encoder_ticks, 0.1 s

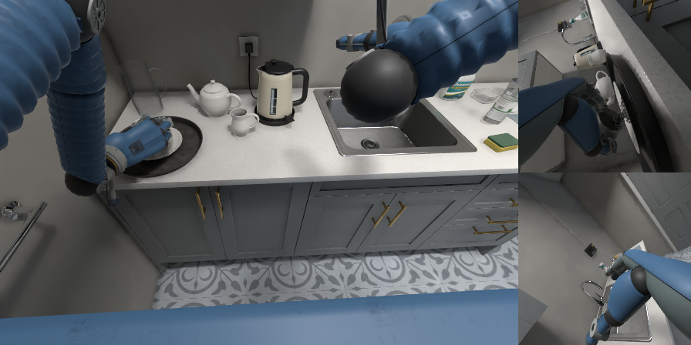R joints 141 28 45 141 55 108 42, 627 -309 424, 97 -3 -25, -3 -100 0, 154, tips 26 -17 196, 37 167 199, 7 168 200, -22 168 194. L joints 109 -10 -23 110 -15 88 -52, 800 365 88, 90 37 -25, -40 91 -10, 78, tips 27 -21 198, 42 -124 199, 11 -125 199, -18 -69 90. Torso joints 349. Camera 101 -5 602, 68 -4 -73, -5 -100 0
3648,2362,2555,3653,2677,3281,2527,154,26,-17,196,37,167,199,7,168,200,-22,168,194,3289,1938,1788,3302,1872,3053,1451,78,27,-21,198,42,-124,199,11,-125,199,-18,-69,90,349

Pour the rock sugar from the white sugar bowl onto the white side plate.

3648,2361,2555,3653,2677,3282,2528,154,26,-17,196,37,167,199,7,168,200,-22,168,194,3230,1945,1780,3284,1917,3157,1374,63,27,-49,194,41,-110,198,11,-111,196,-18,-69,90,349
